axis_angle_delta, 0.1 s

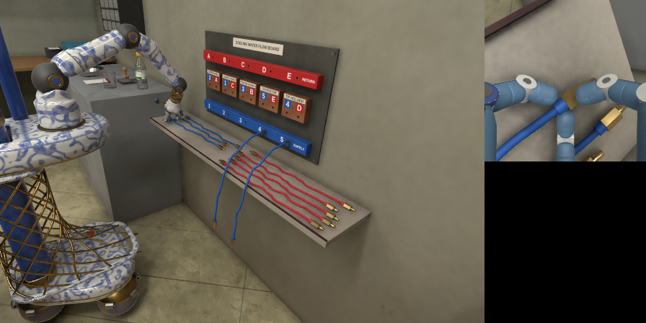R 593 212 765, -2 50 -86, 84 48 25, 20, tips 0 -17 131, 17 10 130, -16 10 131. Base. Camera -50 -1236 1314, 56 69 -46, 79 -61 4

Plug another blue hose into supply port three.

position: 0.1 -0.1 -0.8; rotation: -0.02 -0.12 -0.99 4.0; gripper: 2.2; thumb: 0.0 0.3 0.2; index: 0.2 0.2 0.3; middle: -0.2 0.1 0.1
base: 0.0 0.0 0.0
